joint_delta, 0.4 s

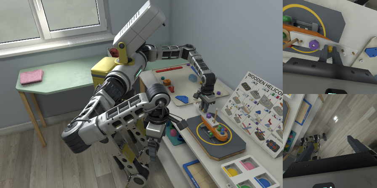R joints 131 82 -102 109 106 -115 31, 331 -400 340, 0 0 -100, 0 -100 0, 110. L joints 84 36 -94 97 84 -83 -79, 455 144 110, 0 1 -100, -65 76 1, 16. Torso joints 390. Base. Camera 476 -904 917, -30 77 -57, 94 34 -4

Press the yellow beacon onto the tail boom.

L496498499498496504500485 B500500500
